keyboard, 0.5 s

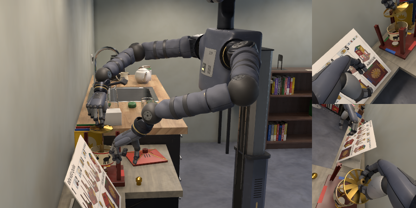R -227 483 1642, 6 100 -7, -22 -5 -97, 8, tips 15 36 124, 24 60 125, 6 59 125, -10 43 56, -22 42 51. L -99 531 1352, 3 99 13, 97 0 -26, 44, tips 15 -17 124, 23 -76 126, 6 -77 126, -10 -40 66, -22 -39 59. Base. Camera 735, 0 23 97, 100 -1 0

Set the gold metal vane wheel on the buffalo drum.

R> a1 f55 w1 x8 thumb 0 -2 1 L> x1
